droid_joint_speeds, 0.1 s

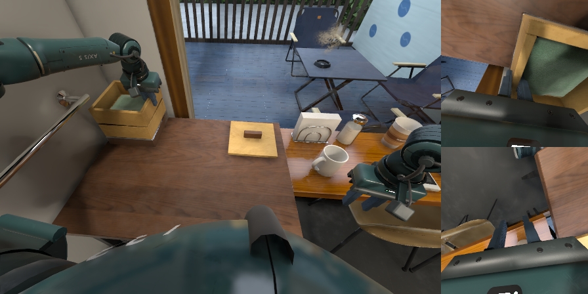R joints 70 70 -82 124 -101 85 -120, 359 -280 108, 0 0 -100, 10 100 0, 34. L joints 99 47 -113 69 -86 65 -152, 606 377 149, 24 5 -97, -11 99 3, 12. Torso joints 409. Base. Head 11 49. Camera 106 16 534, 65 13 -75, 20 -98 0

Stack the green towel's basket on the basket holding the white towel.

[0.00, 0.00, 0.00, -0.01, 0.00, 0.00, -0.01, 0.69, -0.09, -0.07, 0.05, -0.18, 0.14, 0.03, -0.13, 1.00, 0.000, 0.000, 0.000, 0.00, 0.00, 0.00]
